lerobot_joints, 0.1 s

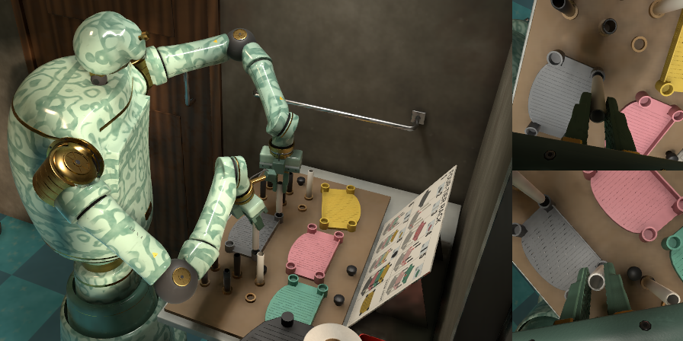R joints 58 21 -62 115 85 -116 71, 446 -18 141, 28 25 -93, 69 -72 1, 17. L joints 111 28 -120 97 120 -77 170, 496 143 139, 1 0 -100, 99 -11 1, 17. Torso joints 316. Base. Camera 552 -1130 1114, -8 81 -59, 99 11 2
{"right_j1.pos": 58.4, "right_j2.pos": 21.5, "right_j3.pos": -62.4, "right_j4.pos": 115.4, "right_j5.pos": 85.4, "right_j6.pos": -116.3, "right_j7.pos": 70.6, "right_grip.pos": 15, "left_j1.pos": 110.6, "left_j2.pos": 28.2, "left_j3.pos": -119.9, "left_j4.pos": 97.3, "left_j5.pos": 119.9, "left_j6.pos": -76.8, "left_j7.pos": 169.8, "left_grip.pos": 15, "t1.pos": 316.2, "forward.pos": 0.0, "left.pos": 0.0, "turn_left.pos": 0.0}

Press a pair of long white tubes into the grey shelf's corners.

{"right_j1.pos": 58.3, "right_j2.pos": 21.6, "right_j3.pos": -62.3, "right_j4.pos": 115.5, "right_j5.pos": 85.2, "right_j6.pos": -116.1, "right_j7.pos": 70.3, "right_grip.pos": 0, "left_j1.pos": 110.5, "left_j2.pos": 28.2, "left_j3.pos": -119.9, "left_j4.pos": 97.2, "left_j5.pos": 119.8, "left_j6.pos": -76.8, "left_j7.pos": 169.7, "left_grip.pos": 0, "t1.pos": 316.3, "forward.pos": 0.0, "left.pos": 0.0, "turn_left.pos": 0.0}
